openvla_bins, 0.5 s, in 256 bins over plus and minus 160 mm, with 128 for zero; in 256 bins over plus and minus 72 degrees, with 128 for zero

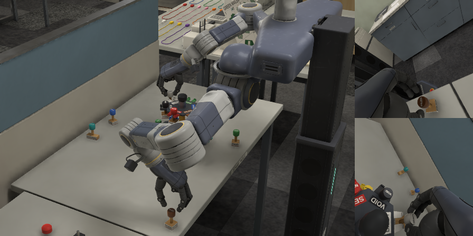R -25 -94 1914, -2 76 65, -100 -7 4, 17, tips 15 31 124, 24 63 125, 6 63 125, -10 43 56, -22 42 51. L -15 248 1511, -1 88 47, -95 -15 27, 32, tips 15 -24 124, 24 -71 125, 7 -70 125, -10 -40 66, -21 -39 59. Base. Camera 1005, 1 -88 -47

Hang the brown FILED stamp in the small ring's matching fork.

137 139 117 128 128 128 6 128 128 128 128 128 128 128 128 128 128 128 128 128 128 128 127 140 130 128 128 128 48 128 124 128 128 134 128 128 135 128 128 128 128 128 128 128 128 128 128
